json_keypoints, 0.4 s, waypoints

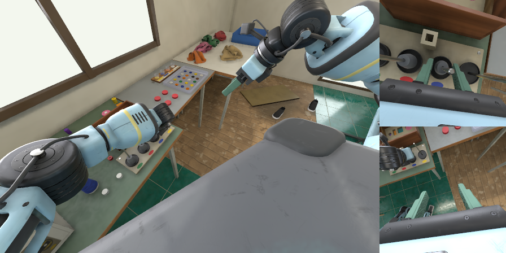R 411 -352 1121, 45 19 -87, 41 -91 2, 67. L 581 -69 851, 44 25 -86, 50 -87 0, 42. Base. Head -30 50. Camera 153 -39 1362, 56 -32 -77, -50 -87 0
{"right": {"points": [356.8, -374.6, 1225.4, 393.4, -312.1, 1120.1, 429.3, -391.9, 1121.7]}, "left": {"points": [528.7, -98.4, 954.6, 596.9, -95.7, 851.1, 565.8, -41.6, 850.8]}, "base": [0.0, 0.0, 0.000], "head": [-0.525, 0.873]}

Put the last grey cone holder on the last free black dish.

{"right": {"points": [356.6, -374.3, 1225.9, 393.3, -311.8, 1120.7, 429.2, -391.6, 1122.3]}, "left": {"points": [527.5, -97.8, 1034.2, 596.7, -95.8, 931.3, 566.1, -41.4, 930.7]}, "base": [-0.1, -0.4, 0.000]}
